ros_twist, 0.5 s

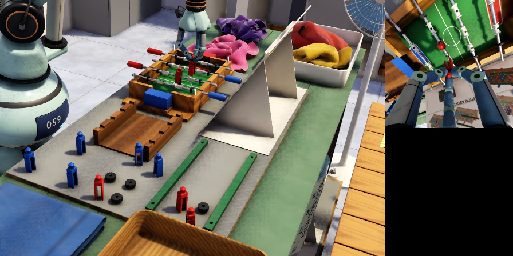R 347 312 151, 3 -1 -100, 86 51 1, 8, tips 0 -12 146, 10 7 146, -10 7 147. Base. Camera 885 -962 726, -32 79 -52, 91 41 6

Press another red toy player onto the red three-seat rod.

twist: {linear: {x: -0.001, y: 0.003, z: -0.004}, angular: {x: 0.02, y: -0.01, z: -0.02}}
gripper: {position: 0.000}
thumb: {thumb_x: 0.000, thumb_y: -0.007, thumb_z: 0.004}
index: {index_x: 0.010, index_y: 0.006, index_z: 0.007}
middle: {middle_x: -0.010, middle_y: 0.006, middle_z: 0.006}
cmd_vel: {linear: {x: 0.000, y: 0.000}, angular: {z: 0.000}}
